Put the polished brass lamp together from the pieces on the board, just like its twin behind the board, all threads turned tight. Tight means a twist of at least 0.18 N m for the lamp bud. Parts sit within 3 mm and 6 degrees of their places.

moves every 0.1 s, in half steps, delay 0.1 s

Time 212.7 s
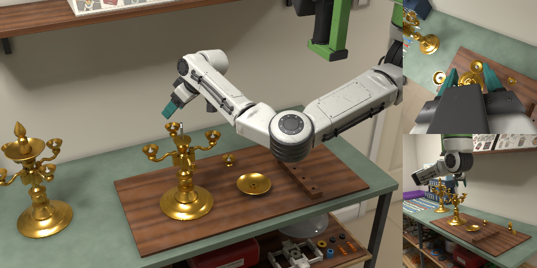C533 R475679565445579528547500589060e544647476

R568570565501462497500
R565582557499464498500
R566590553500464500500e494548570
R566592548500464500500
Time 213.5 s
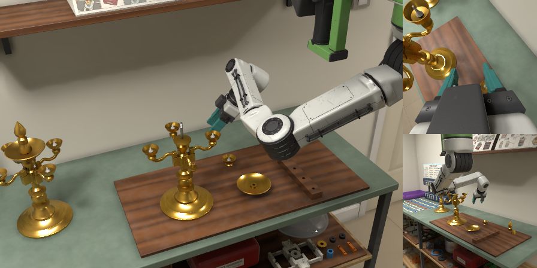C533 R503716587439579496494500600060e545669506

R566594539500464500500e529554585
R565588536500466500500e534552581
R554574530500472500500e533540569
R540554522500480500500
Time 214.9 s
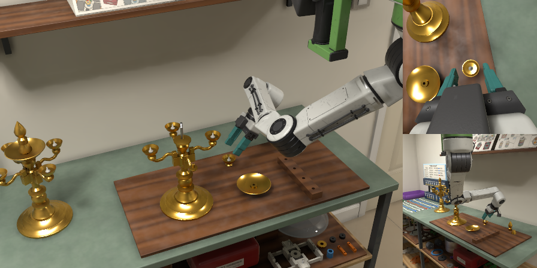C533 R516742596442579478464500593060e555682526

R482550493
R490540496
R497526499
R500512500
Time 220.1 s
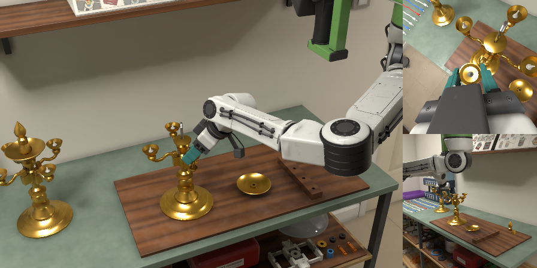C533 R485694522444579524540500592047e567634443

R500510500
R501510502
R501512502
R500512500
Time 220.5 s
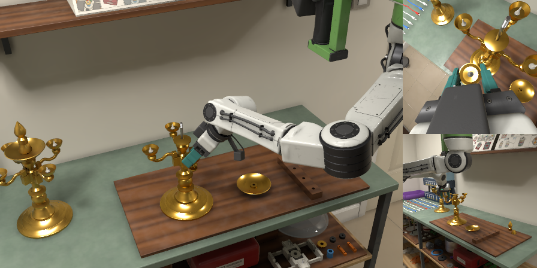C533 R485696522444579524540500592047e567636443

R500512500
R500508500
hold
hold
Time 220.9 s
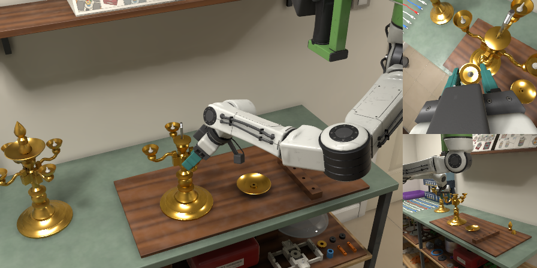C533 R485698522443579524540500592047e568637443

R500500500
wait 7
R500500500500500500512
hold
hold
hold
hold
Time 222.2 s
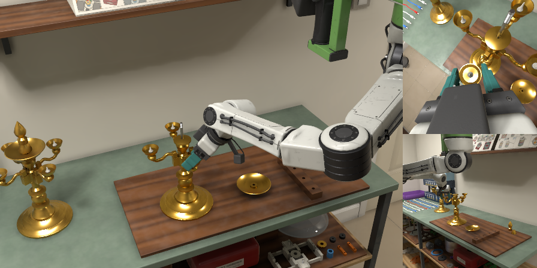C533 R485698522444579524540500592059e568637443

hold
R500498500
R500486500
R500470500
R500464500
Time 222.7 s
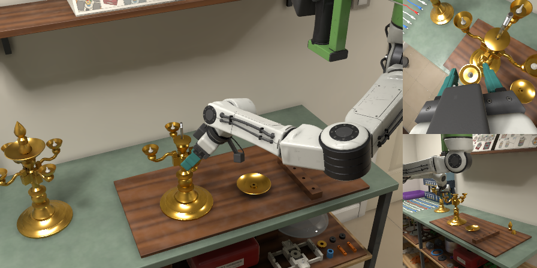C533 R485695522444579524540500592059e568635443

R500466500
R500478500
hold
hold
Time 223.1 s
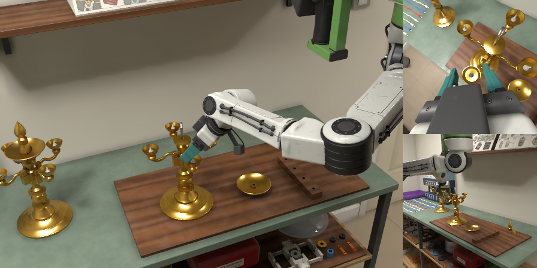C533 R485690522444579524540500592059e568633442

hold
R522496517500506500473
R546492537500514500500e503492497
R569494556500522500500e503492497
R586506566500526500500e502500499
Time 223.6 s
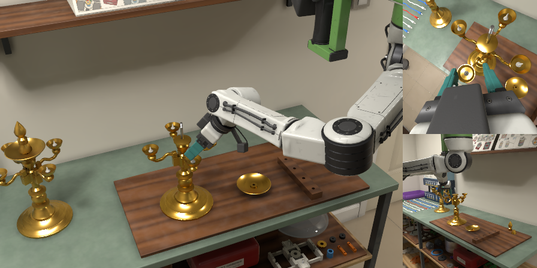C533 R491689527445579528546501589059e568632442

R593532567502528499500
R592556563502528499500
R585574558500526500500
R581584553500524500500
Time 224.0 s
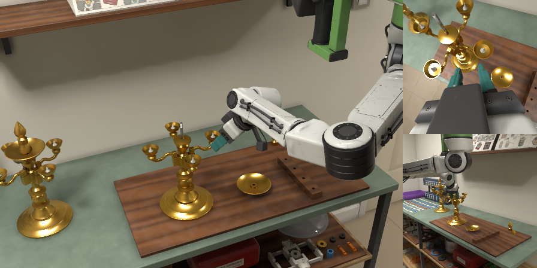C533 R510698541452579539563500578032e569640442

R577590548499522498500e503560516
R571594546499520498500e502562521
R566598544500518500500e506566524
R561598542500516500500
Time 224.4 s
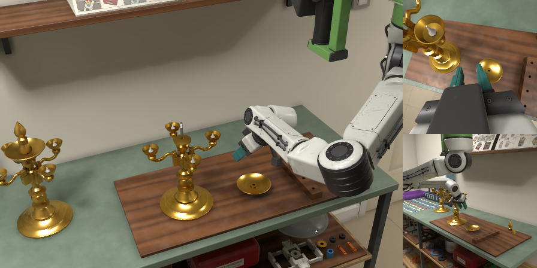C533 R526717551459579545574500567032e570654446

R553584534500514500500
R542566528500510500500
R527542517500506500500
R515522509500504500500
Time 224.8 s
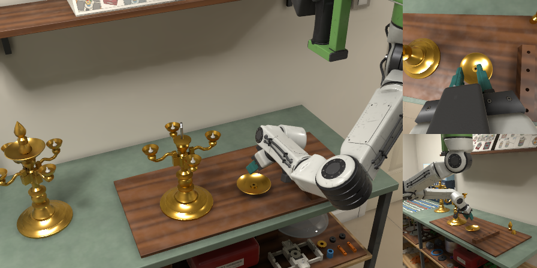C533 R536734558463579549580500560032e572664451

R505508502
hold
R500500500
hold
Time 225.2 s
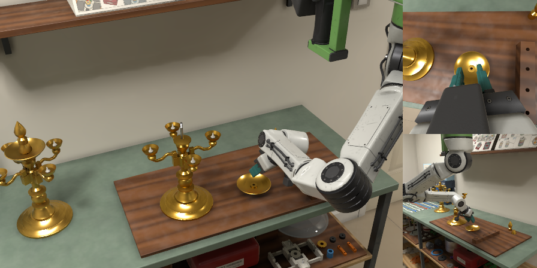C533 R537736559463579550581500559032e572665451

hold
R493520509
R486542519
R485560521
R487562516
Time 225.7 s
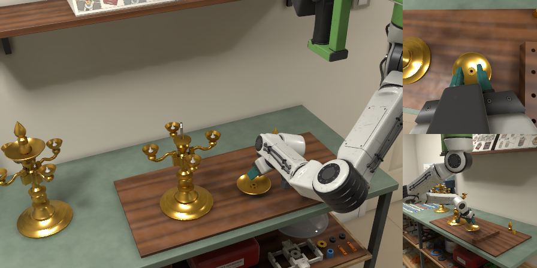C533 R535744562463579550581500559032e571670455

R493550509
R497532503
R500514500
hold
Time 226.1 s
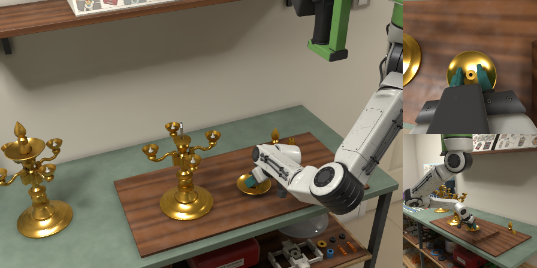C533 R534752563463579550581500559032e571673458

hold
hold
R500500500500500500467
hold
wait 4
